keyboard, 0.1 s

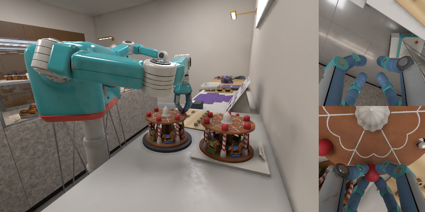R 102 219 718, 0 100 -2, 67 1 75, 17, tips 0 -16 123, 16 0 123, 0 15 123, -15 0 124. L 27 166 1256, -1 100 -1, 74 0 -67, 26, tips 0 19 123, 20 0 123, 0 -20 123, -19 0 123. Base. Camera 1224, -1 27 96, 100 5 0

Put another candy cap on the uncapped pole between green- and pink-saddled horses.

R> x15 thumb 0 1 -1 ring 0 0 -1
